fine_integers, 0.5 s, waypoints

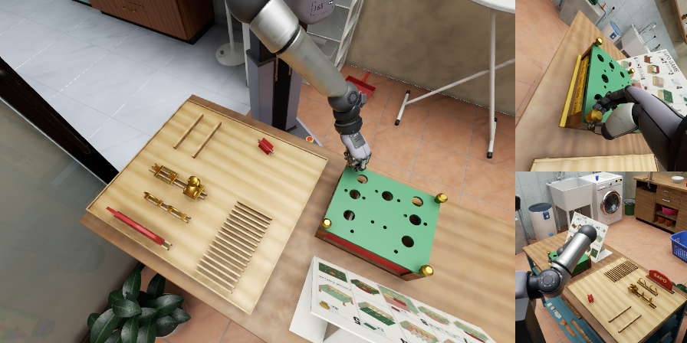R 530 -172 118, -3 1 -100, 100 3 -3, 18, tips 10 24 104, 20 55 105, 5 55 105, -9 35 48. Base. Camera 725 -581 748, -43 23 -88, 51 86 -3
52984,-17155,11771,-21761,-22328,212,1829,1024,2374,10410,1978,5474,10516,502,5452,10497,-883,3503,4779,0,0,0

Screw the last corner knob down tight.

53113,-17253,11947,-30794,-5781,-3,325,1441,3541,10105,1921,4992,10403,500,4916,10299,-883,3631,4711,3,3,-3
